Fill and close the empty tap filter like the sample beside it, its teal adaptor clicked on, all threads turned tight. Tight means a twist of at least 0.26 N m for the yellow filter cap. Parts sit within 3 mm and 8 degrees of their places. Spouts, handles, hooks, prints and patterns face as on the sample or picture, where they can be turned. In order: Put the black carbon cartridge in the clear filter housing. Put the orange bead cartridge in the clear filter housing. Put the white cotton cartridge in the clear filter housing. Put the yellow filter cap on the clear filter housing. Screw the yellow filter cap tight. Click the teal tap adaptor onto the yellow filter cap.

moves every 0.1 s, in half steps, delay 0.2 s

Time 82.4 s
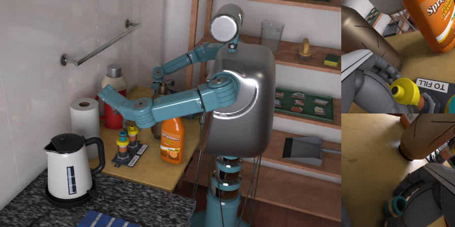C529 R496759711500600500495500400044t515517625i521576625m504576626e555681752 L467738633503600496414500448048t519485624i520423625m504423625e484680570

L500502500499510502500
L500502500501510502500
L500502500500512500500t493478496i501514498m501508498
L500502500500512500500
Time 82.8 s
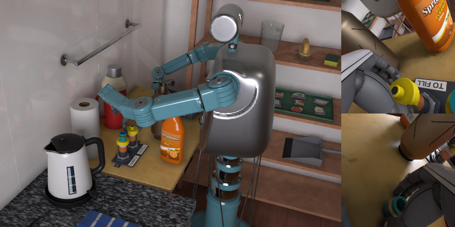C529 R496759711500600500495500400044t515517625i521576625m504576626e555681752 L467738633502600496411500455048t519486624i520423625m504423625e484680572

L500500500500498500500
Lt490478495
hold
hold
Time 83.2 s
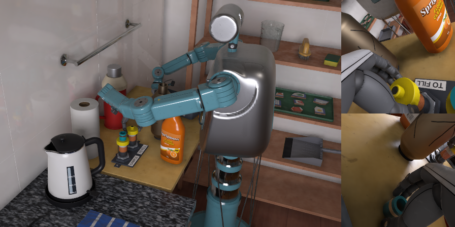C529 R496759711500600500495500400044t515517625i521576625m504576626e555681752 L467738633503600496411501455048t519486624i521422625m504423625e484680573

hold
Rt500503500i500497500m500497500 Lt494484498i500511499m501506499
Rt500505500i500495500m500494500 Lt497494500i500504500m500502500
Rt500505500i500495500 Lt500501500i500499500m500499500
Rt500505500i500495500m500494500 Lt500501500i500499500m500499500
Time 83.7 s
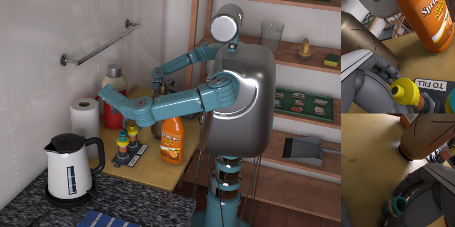C529 R496759711500600500495500400043t515518625i521575625m504576626e555681752 L467738633503600496411501455048t518486624i521422626m504423625e484680572

Rt500505500i500495500m500494500 Lt499501500i500498500m500498500
Rt500505500i500495500m500494500 Lt499502500i500498500m500497500
Rt500505500i500495500m500494500 Lt498505500i500494500m500494500
Rt500500499i500495500m500499500 Lt497508500i500492500m500492500
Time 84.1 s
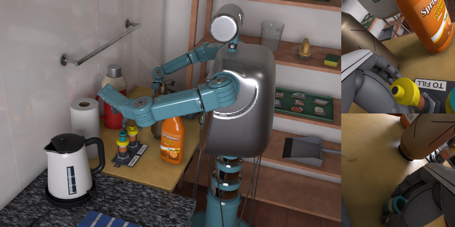C529 R496759711500600500495500400030t515524625i521569625m504568626e555681752 L467738633503600496410501456052t520488625i521420626m504421626e484680573

Rt500502499i500499500m500498499 Lt497505500
Rt501512497i500495498m500496498
Rt501520495i500491497m500493497
Ri500490497 Lt499500500
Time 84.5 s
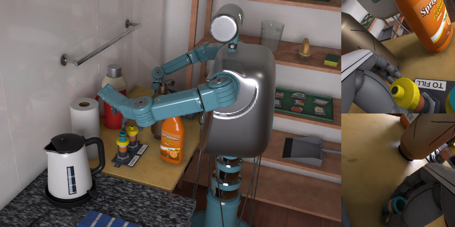C529 R496759711500600500495500400026t515524624i521565626m504565626e555681752 L467738633503600496410501456067t516494625i521412626m504413626e484680573

R499496498 L500498500
R496480493 L501488498500498500500
R489460482 L504474493498496501500m501500500
R476440461 L510462476500492500500
